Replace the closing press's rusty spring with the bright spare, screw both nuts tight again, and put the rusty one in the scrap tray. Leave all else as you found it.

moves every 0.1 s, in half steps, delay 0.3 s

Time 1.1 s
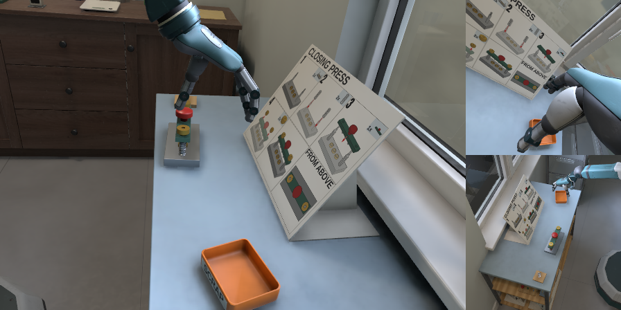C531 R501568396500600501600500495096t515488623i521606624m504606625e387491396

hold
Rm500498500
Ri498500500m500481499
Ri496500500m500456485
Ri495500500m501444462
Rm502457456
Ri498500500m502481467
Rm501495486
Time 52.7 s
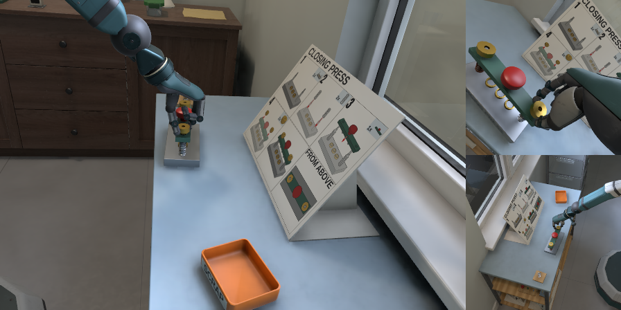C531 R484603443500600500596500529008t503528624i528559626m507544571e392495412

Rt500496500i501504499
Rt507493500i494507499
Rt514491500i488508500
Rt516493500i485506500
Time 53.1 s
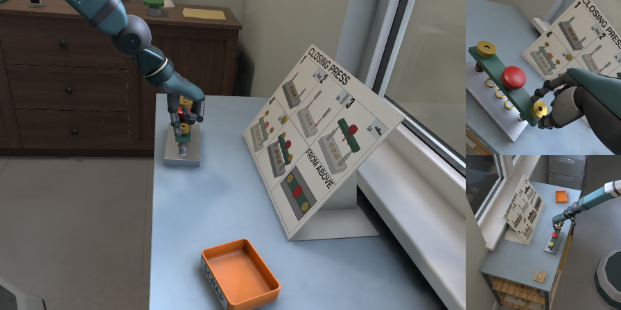C531 R484603443500600500596500529009t497528624i532559626m507544571e392495412

Rt511498500i489501500
Rt506507499i495493499
Rt503514498i500487498
Rt502515497i502486497
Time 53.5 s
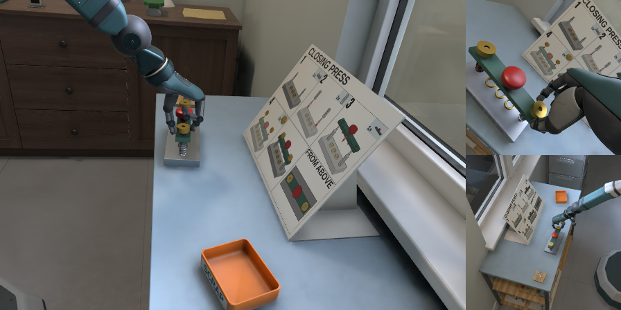C531 R484603443500600500596500529020t512520625i519567626m507544571e392495412

Rt498513497i502487496
Rt497513497i503487496
Rt496513497i503487496
Rt496514497i504486496
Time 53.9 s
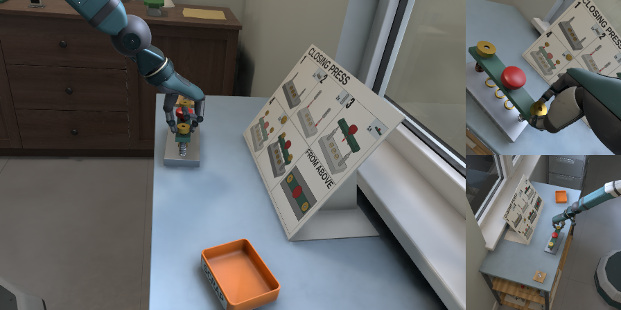C531 R484603443500600500596500529014t515524624i516563626m507544571e392495412

Rt497515498i504486496
Rt497516498i504485496
Rt498517498i502485496
Rt500517498i500485496
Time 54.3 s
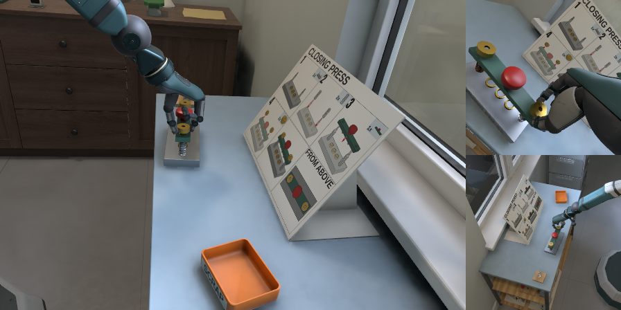C531 R484603443500600500596500529013t509525624i520562626m507544571e392495412

Ri498485496
Rt496501500i504499500
Rt495498500i504502500
Rt497497500i502504500
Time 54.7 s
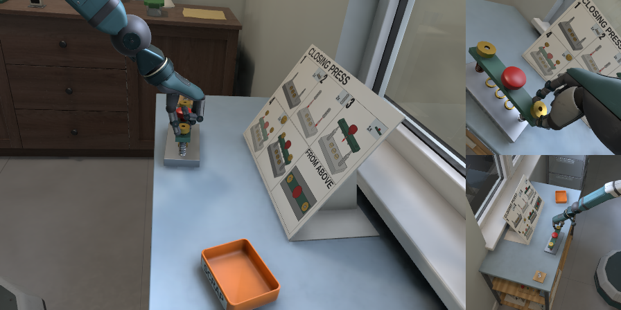C531 R484603443500600500596500529007t502529624i528558626m507544571e392495412

Rt503494500i497506500
Rt511492500i490508500
Rt516492500i485507500
Rt513496500i487503500
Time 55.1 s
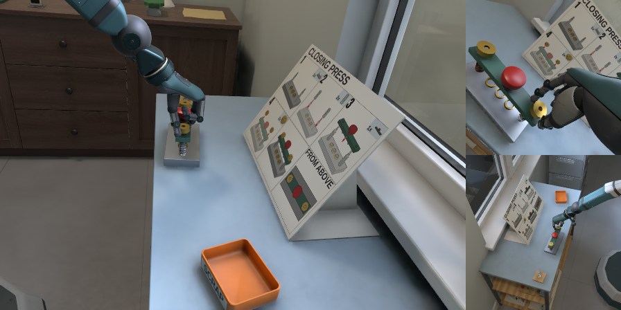C531 R484603443500600500596500529009t497528624i532559626m507544571e392495412

Rt508503499i493496499
Rt504511498i499489497
Rt502515498i501485497
Rt499513498i502486497
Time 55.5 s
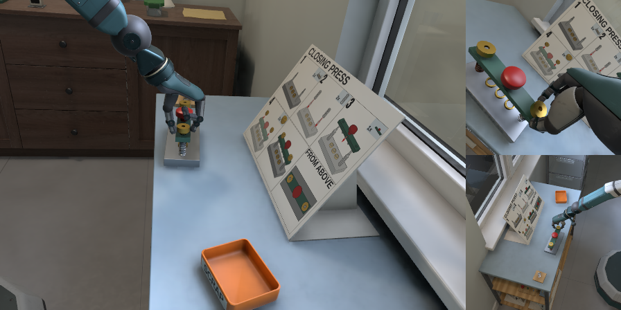C531 R484603443500600500596500529020t513521624i517567626m507544571e392495412

Rt498513498
Rt497514497i504486496
Rt497514497i504486495
Rt497515497i505486495
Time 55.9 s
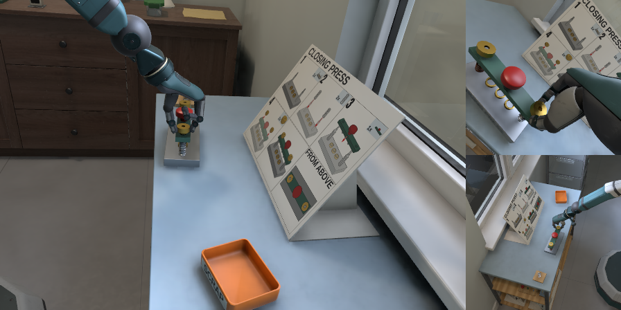C531 R484603443500600500596500529015t514524624i516563626m507544571e392495412

Rt497516498i503485496
Rt498517498i502485496
Rt500517498i501485496
Ri499485496
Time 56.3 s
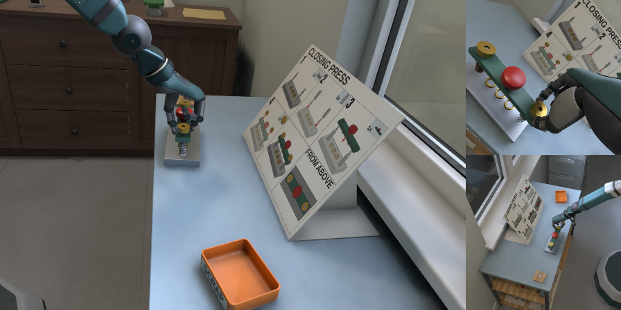C531 R484603443500600500596500529012t508525624i522561626m507544571e392495412

Rt497502500i504498500
Rt495499500i503501500
Rt496498500i503503500
Rt500495500i499505500
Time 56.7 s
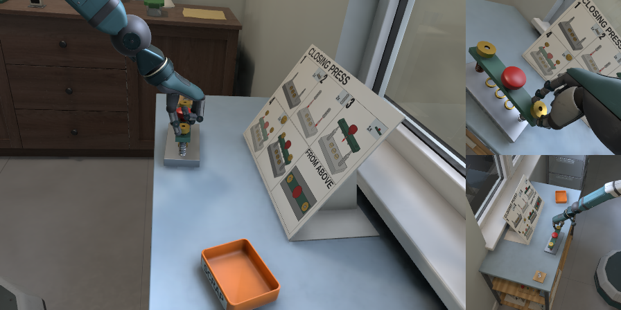C531 R484603443500600500596500529005t501530624i529557626m507544571e392495412

Rt508492500i492508500
Rt515491500i487508500
Rt516494500i486506500
Rt511500499i491499499
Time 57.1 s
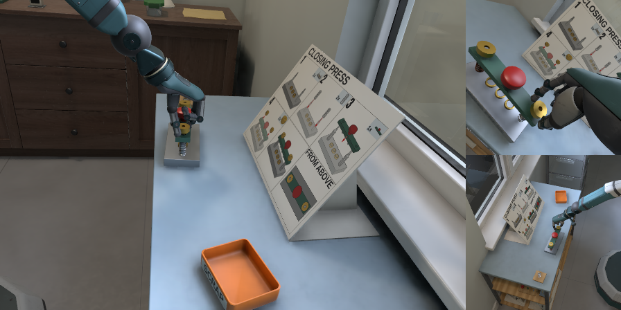C531 R484603443500600500596500529010t498527624i531561626m507544571e392495412

Rt505508499i496491498
Rt502514498i500485497
Rt498514498i501486497
Ri503486497
